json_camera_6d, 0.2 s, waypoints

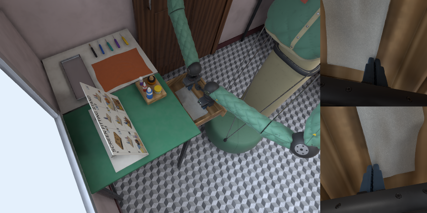R 204 -127 1388, 0 48 88, -86 44 -24, 2. L 290 3 1318, 0 49 87, 87 -43 24, 2. Base. Camera 1880, 0 -48 -87
{"right": {"position": [0.204, -0.127, 1.388], "rotation": [0.505, 0.756, -0.416, -0.863, 0.443, -0.243], "gripper": 0.002}, "left": {"position": [0.290, 0.003, 1.318], "rotation": [-0.497, -0.759, 0.421, 0.868, -0.433, 0.244], "gripper": 0.002}, "base": [0.000, 0.000, 0.000]}

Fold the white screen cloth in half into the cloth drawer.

{"right": {"position": [0.208, -0.127, 1.394], "rotation": [0.505, 0.756, -0.417, -0.863, 0.442, -0.243], "gripper": 0.000}, "left": {"position": [0.294, 0.003, 1.324], "rotation": [-0.498, -0.758, 0.422, 0.867, -0.434, 0.245], "gripper": 0.000}, "base": [0.000, 0.000, 0.000]}
